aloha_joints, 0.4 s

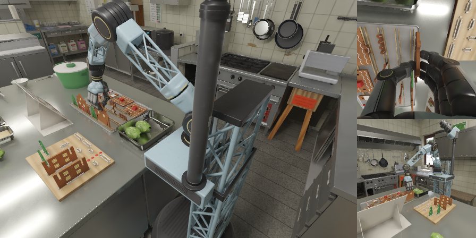R joints -24 42 -29 93 32 53 -110, 776 81 174, 0 10 -99, -1 99 10, 3, tips 0 -12 175, 30 15 179, 0 14 178, -30 14 178. Torso joints 568. Base. Camera -263 559 794, 51 -64 -57, -77 -64 3
[-0.425, 0.730, -0.512, 1.627, 0.558, 0.926, -1.911, 0.02, 0.000, -0.012, 0.175, 0.030, 0.015, 0.179, 0.000, 0.014, 0.178, -0.030, 0.014, 0.178, 0.568, 0.000, 0.000, 0.000]

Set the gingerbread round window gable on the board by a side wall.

[-0.431, 0.725, -0.512, 1.630, 0.556, 0.928, -1.905, 0.00, 0.000, -0.003, 0.172, 0.030, 0.008, 0.176, 0.000, 0.008, 0.177, -0.030, 0.007, 0.176, 0.568, 0.000, 0.000, 0.000]
